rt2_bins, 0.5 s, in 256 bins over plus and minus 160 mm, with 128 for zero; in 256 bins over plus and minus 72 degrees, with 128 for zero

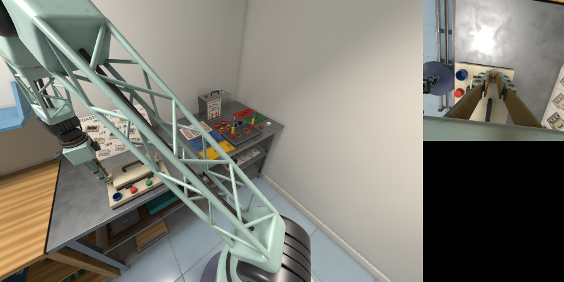R 748 369 120, 0 0 -100, 100 -1 0, 21. Base. Camera 50 161 743, 63 -44 -64, -57 -82 0

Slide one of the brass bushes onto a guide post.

0 128 128 121 128 128 128 230 128 128 128
